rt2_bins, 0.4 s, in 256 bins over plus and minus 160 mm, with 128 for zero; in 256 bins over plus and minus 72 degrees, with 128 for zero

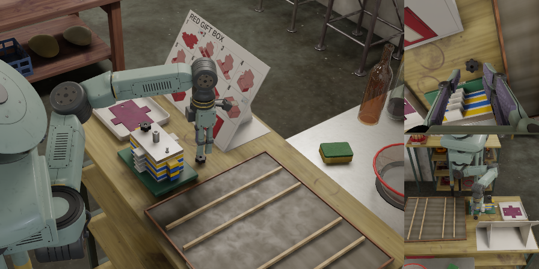R 658 273 77, 0 0 -100, 1 -100 0, 44. Base. Camera 275 -860 1126, 24 72 -65, 95 -30 3

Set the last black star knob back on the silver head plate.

0 128 128 123 128 128 131 162 128 128 128
